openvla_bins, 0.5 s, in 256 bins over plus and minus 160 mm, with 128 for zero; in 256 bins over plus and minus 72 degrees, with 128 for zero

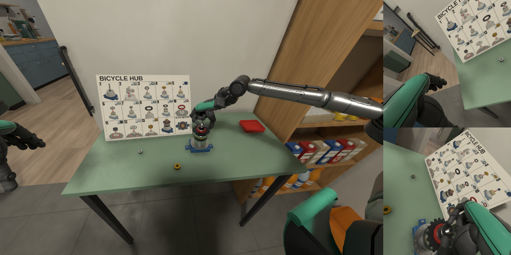R 41 -6 539, -6 79 61, -83 -38 41, 14, tips 17 26 107, 18 66 108, 6 44 69, -10 41 61, -22 40 55. L -368 76 283, -6 79 61, 41 57 -71, 96, tips 15 12 123, 21 -106 124, 4 -106 125, -13 -107 122, -28 -104 102. Base. Camera 447, 6 -79 -61

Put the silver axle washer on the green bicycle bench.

155 108 114 127 140 137 29 127 127 128 127 129 129 128 128 127 128 129 127 128 129 127 128 128 128 128 128 128 255 128 128 128 128 128 128 128 128 128 128 128 128 128 128 128 128 128 128
